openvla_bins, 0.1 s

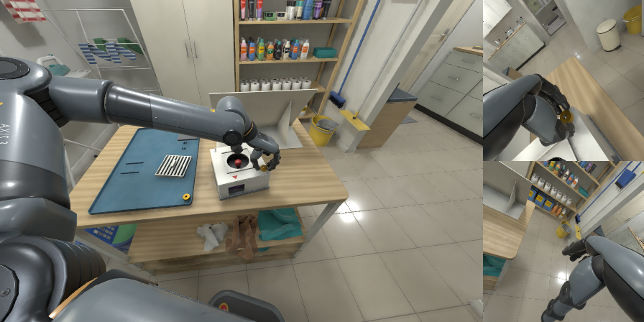R 488 5 194, 0 70 72, 25 -69 68, 96, tips 17 -13 122, 29 106 123, 6 107 125, -18 107 121. L 77 18 549, 0 71 71, -99 10 -11, 24, tips 17 -26 123, 25 -66 124, 6 -67 124, -14 -43 56. Base. Head 15 45. Camera 512, 0 -70 -71

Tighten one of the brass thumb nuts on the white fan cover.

128 128 128 128 128 128 255 128 128 128 128 128 128 128 128 128 128 128 128 129 128 128 127 111 109 71 128 129 128 128 126 128 128 127 128 128 128 131 128 128 128 128 128
